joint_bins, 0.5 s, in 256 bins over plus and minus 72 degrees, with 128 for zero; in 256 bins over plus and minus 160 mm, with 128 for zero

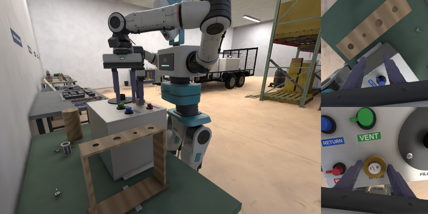R joints 115 5 -102 104 -68 75 98, 334 43 322, -1 0 -100, -8 -100 0, 69. L joints 130 50 -123 97 -66 87 -69, 462 290 389, 0 0 -100, 95 -33 0, 47. Torso joints 400. Base. Camera 576 847 522, -40 -87 -28, -91 42 -2

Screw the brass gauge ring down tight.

118 129 138 128 119 139 33 137 128 128 128 128 128 128 128 93 128 128 128 128
